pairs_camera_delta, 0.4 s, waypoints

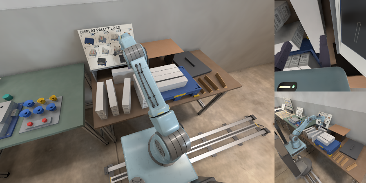R -86 -252 900, 0 60 80, -23 -78 58, 65. Base. Camera 770, 0 -60 -80

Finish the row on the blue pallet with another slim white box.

position x=-21 y=-2 z=+14 rotation rx=+0.1 ry=+0.1 rz=+0.1 | base forward=+0 left=+0 turn_left=+0.0
